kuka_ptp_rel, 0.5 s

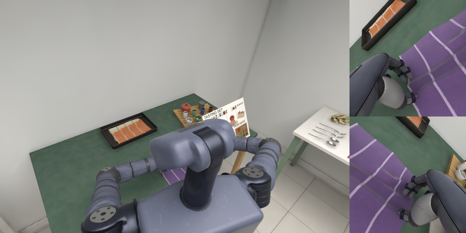R joints 67 57 -94 96 -130 36 -141, 573 -268 831, 1 0 -100, 95 31 1, 27, tips 15 26 124, 24 68 125, 6 68 125, -10 40 66, -22 39 59. L joints 60 2 -90 84 23 -91 98, 520 -74 833, 1 0 -100, -97 -25 -1, 27, tips 15 -26 124, 24 -68 125, 6 -68 125, -10 -40 66, -21 -39 60. Torso joints 720. Base. Camera -184 173 1760, 74 -31 -59, -34 -94 7

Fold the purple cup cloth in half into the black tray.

R: PTP_REL {A1 -0.47, A2 0.19, A3 -0.35, A4 -0.30, A5 0.22, A6 -1.16, A7 -1.07}
R: GRIP(27.1)
L: PTP_REL {A1 -0.45, A2 -0.55, A3 -0.78, A4 -0.31, A5 -0.77, A6 1.06, A7 -0.64}
L: GRIP(16.1)
L: SET_thumb({thumb_x 0.6, thumb_y -5.7, thumb_z -0.8})
L: SET_index({index_x -0.3, index_y 2.8, index_z -0.5})
L: SET_middle({middle_x 0.0, middle_y 2.0, middle_z -0.7})
L: SET_little({little_x 0.2, little_y 0.1, little_z -1.2})
